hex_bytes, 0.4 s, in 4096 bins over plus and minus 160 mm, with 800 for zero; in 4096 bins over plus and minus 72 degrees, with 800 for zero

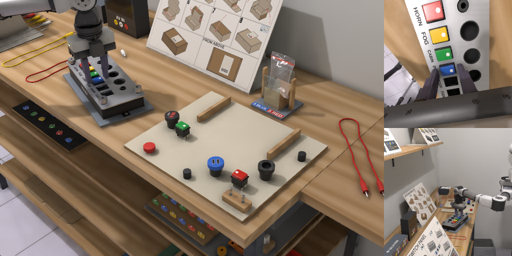R -277 667 1135, -1 100 -1, 86 1 51, 37. Base. Camera 736, -2 60 80, 100 4 0

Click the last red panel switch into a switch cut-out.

6AF8476C980280B78DAA5800800800
